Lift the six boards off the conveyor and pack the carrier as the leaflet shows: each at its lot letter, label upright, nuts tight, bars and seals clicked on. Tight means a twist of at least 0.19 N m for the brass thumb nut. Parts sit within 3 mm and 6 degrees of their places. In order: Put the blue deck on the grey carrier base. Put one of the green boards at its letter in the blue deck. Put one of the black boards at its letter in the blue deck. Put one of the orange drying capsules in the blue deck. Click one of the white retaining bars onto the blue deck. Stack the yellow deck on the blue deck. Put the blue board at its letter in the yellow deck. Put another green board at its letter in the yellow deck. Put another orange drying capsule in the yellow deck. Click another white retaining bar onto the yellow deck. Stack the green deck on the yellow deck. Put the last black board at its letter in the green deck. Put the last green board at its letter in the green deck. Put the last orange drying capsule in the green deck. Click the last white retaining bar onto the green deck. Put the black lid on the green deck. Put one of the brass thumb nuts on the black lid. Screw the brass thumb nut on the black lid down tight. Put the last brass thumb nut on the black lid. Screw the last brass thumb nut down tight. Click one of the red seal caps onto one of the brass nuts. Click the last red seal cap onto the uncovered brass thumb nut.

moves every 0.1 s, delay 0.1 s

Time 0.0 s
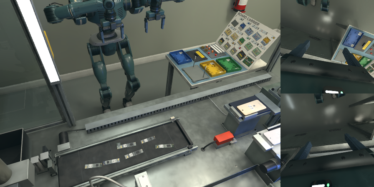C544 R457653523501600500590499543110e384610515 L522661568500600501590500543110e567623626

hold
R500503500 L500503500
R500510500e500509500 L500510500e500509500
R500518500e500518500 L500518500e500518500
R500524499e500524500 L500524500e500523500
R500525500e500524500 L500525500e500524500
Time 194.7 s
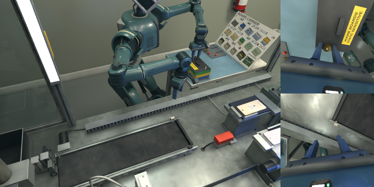C544 R548687441500600500446500416060e475641422 L598711557500600501404500471032e598642631

L500500500500476500500
L500500500500456500500
L500500500500446500500e500498500
L500500500500443500500
L500500500500443500500
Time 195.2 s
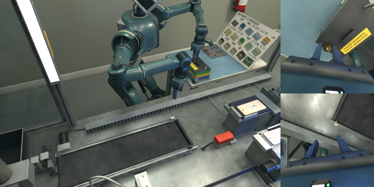C544 R548687441500600500446500416060e475641422 L598711557500600501440501420032e598643631

L500500500500443500500e500498500
L500500500500443500500
L500500500500443500500
L500500500500443500500e500498500
L500500500500443500500
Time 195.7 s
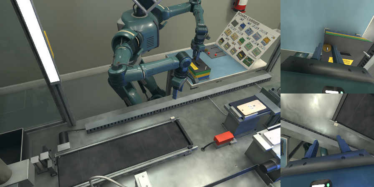C544 R548687441500600500446500416060e475640422 L598711557500600501540501408032e599642631

L500500500500443500500
L500501500500444500500e500499500
L500500500500444500500
L499500500500443500500
L500500500499443500500e499497500
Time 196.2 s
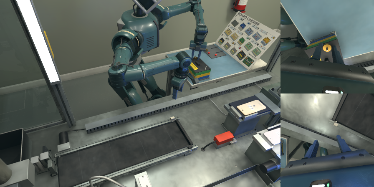C544 R548687441500600500446500416060e475641422 L598711557500600501599500487032e599641630

L500500500499443500500
L500499500500443500500
L500500500500442501500
L500500500500444501500e500497500
L500500500500444500500
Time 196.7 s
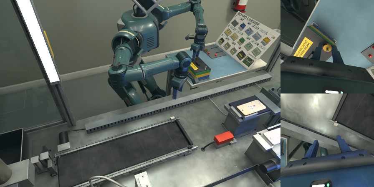C544 R548687441500600500446500416060e475641422 L598711557500600501568499573032e598641630

L500500499500443500500
L500501500500443500500
L500500500500442500500e500498500
L500500500500443500500
L500500500500443500500
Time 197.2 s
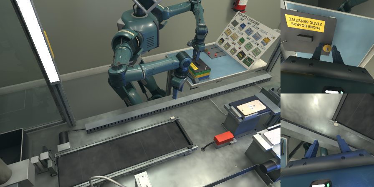C544 R548687441500600500446500416060e475640422 L598711557500600501462499592032e598640630

L500500500500447500500e500499500
L500500500500466500500
L500500500500487500500
hold
L500500500500500500484
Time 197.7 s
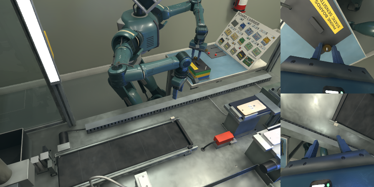C544 R548687441500600500446500416060e475640422 L598711557500600501416499553032e598640630

hold
hold
hold
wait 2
L500500500499524500490
L500500500499547500500e499499501
